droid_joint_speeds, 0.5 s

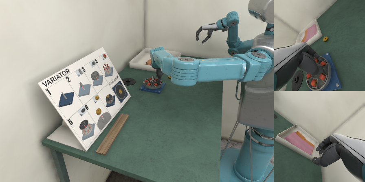R joints 71 30 -26 135 36 -111 42, 533 -170 204, 34 5 -94, 93 15 35, 24, tips 15 27 124, 21 66 125, 4 66 125. L joints 113 62 -103 102 105 -48 -22, 559 249 47, 0 0 -100, -56 83 0, 12, tips 15 -28 124, 15 -66 126, 7 -44 69. Torso joints 163. Base. Camera -22 1084 565, 58 -64 -50, -74 -67 0

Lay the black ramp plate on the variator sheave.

[0.00, 0.00, 0.00, 0.00, 0.00, 0.00, 0.00, 0.75, 0.000, 0.000, 0.000, 0.000, 0.000, 0.000, 0.000, 0.000, 0.000, 0.11, 0.01, 0.07, 0.01, 0.02, -0.14, 0.11, 0.89, 0.000, 0.000, 0.000, 0.000, 0.000, 0.000, -0.001, 0.002, 0.005, 0.000, 0.000, 0.000, 0.000]
